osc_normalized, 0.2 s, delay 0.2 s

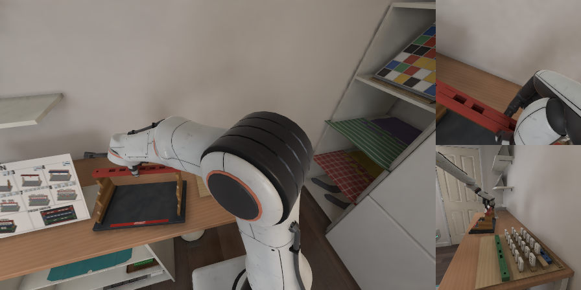R 576 357 185, 7 20 -98, 99 -13 4, 14, tips 22 42 177, 22 89 178, 10 65 88, -15 61 80, -31 60 72. Base. Camera 23 138 753, 73 -18 -66, -23 -97 0

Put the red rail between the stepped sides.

[0.000, 0.004, 0.011, 0.000, 0.000, 0.000, 1.00, 0.000, 0.000, 0.000, 0.000, 0.000, 0.000, 0.000, 0.000, 0.000, 0.000, 0.000, 0.000, 0.000, 0.000, 0.000, 0.000, 0.000, 0.000]
